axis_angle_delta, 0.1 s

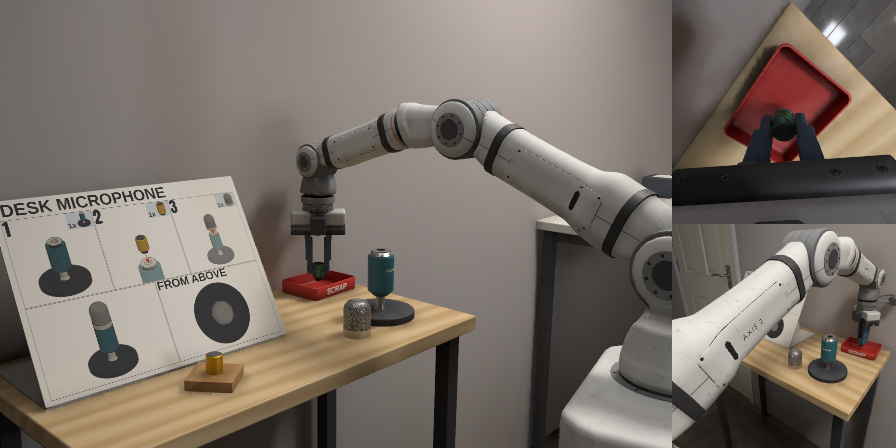R 765 -173 852, 0 0 -100, -84 -54 0, 23. Camera -43 1060 1236, 52 -83 -19, -85 -53 0

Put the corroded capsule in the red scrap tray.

position: 0.0 -0.1 -1.7; rotation: 0.19 0.37 -0.91 0.2; gripper: 0.0
